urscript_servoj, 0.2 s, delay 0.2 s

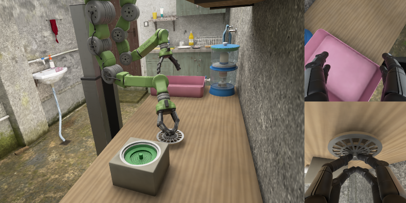R joints 13 -15 26 83 -15 -77 -10, 478 -434 54, 31 -63 -71, 90 44 0, 9, tips 19 -12 147, 18 12 146, -18 7 146, -18 -5 146. L joints 12 -35 34 127 144 149 152, 344 151 188, 24 -35 -91, -85 -53 -2, 126, tips 18 74 147, 18 -74 147, -18 -74 147, -18 74 147. Torso joints 788. Base. Camera 659 -1187 529, -30 87 -38, 95 29 -7
servoj([0.2353, -0.2703, 0.4524, 1.4419, -0.2587, -1.3515, -0.1819]) # right
rq_move(238) # right
set_thumb([0.019, -0.012, 0.147]) # right
set_index([0.018, 0.012, 0.146]) # right
set_middle([-0.018, 0.007, 0.146]) # right
set_ring([-0.018, -0.005, 0.146]) # right
servoj([0.2042, -0.6078, 0.5855, 2.2167, 2.5156, 2.6002, 2.6478]) # left
rq_move(0) # left
set_thumb([0.018, 0.074, 0.147]) # left
set_index([0.018, -0.074, 0.147]) # left
set_middle([-0.018, -0.074, 0.147]) # left
set_ring([-0.018, 0.074, 0.147]) # left
set_torso([0.788])
set_base([0.000, 0.000, 0.0000])

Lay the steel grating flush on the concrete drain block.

servoj([0.3456, -0.3173, 0.5846, 1.5699, -0.1071, -1.4988, -0.3508]) # right
rq_move(255) # right
set_thumb([0.019, 0.004, 0.138]) # right
set_index([0.018, -0.011, 0.135]) # right
set_middle([-0.018, -0.014, 0.134]) # right
set_ring([-0.018, 0.018, 0.133]) # right
servoj([0.2043, -0.6077, 0.5846, 2.2171, 2.5164, 2.5992, 2.6484]) # left
